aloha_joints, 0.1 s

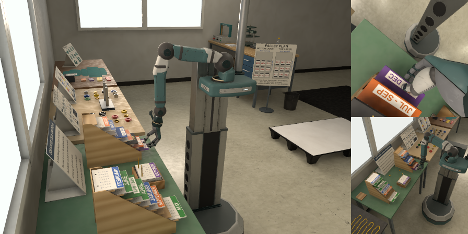R joints 101 73 108 -13 172, -38 -444 888, -6 -75 -66, 1 66 -75, 15, tips 15 32 124, 21 62 126, 4 62 126. Torso joints 918. Base. Camera 1566 -817 1750, -87 31 -38, 32 95 2
[1.765, 1.274, 1.876, -0.221, 3.001, 0.15, 0.015, 0.032, 0.124, 0.021, 0.062, 0.126, 0.004, 0.062, 0.126, 0.918, 0.000, 0.000, 0.000]

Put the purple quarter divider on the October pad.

[1.761, 1.279, 1.842, -0.191, 2.998, 0.15, 0.015, 0.032, 0.124, 0.021, 0.062, 0.126, 0.004, 0.062, 0.125, 0.918, 0.000, 0.000, 0.000]
